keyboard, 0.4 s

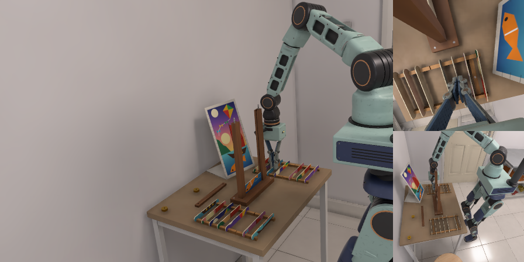R 249 675 1449, 0 100 -1, -79 0 61, 1. Base. Camera 703, -4 32 95, 99 12 0

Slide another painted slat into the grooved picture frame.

> a3 r58 x1
